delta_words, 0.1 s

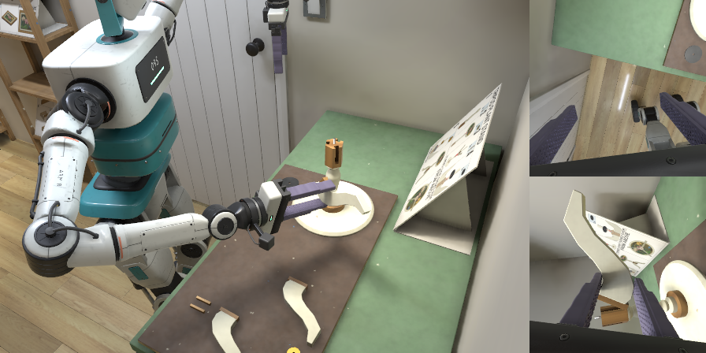R 88 646 735, 87 19 46, -26 96 11, 48. L 10 554 1279, 0 100 0, -14 0 -99, 128. Base. Camera 1652, -5 62 78, 100 8 0

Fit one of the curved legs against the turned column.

R left 3 up 28 away 8 tipaway 1 tipright 9 close 10 L right 0
